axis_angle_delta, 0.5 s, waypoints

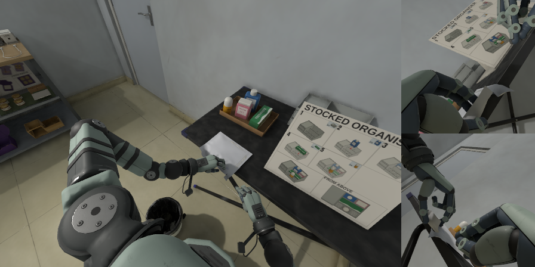R 376 51 765, 50 60 -63, 39 49 78, 0, tips 15 43 101, 19 52 108, 4 33 92, -8 34 52. L 422 161 754, 51 -38 -77, -61 48 -64, 16, tips 12 -25 104, 20 -54 106, 5 -54 105, -8 -34 56. Base. Head 35 48. Camera 117 46 1328, 55 38 -75, 57 -82 0

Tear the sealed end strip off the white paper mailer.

right position: 0.0 0.0 0.0; rotation: 0.64 0.26 -0.72 0.3; thumb: -0.1 0.3 -0.2; index: 0.0 0.0 0.0; middle: 0.0 0.0 0.0; ring: 0.0 0.0 0.1
left position: 0.0 0.0 0.0; gripper: 0.0; thumb: 0.0 -1.0 0.0; index: 0.0 1.3 0.0; middle: 0.0 1.1 0.0; ring: 0.0 -0.1 0.0
base: 0.0 0.0 0.0
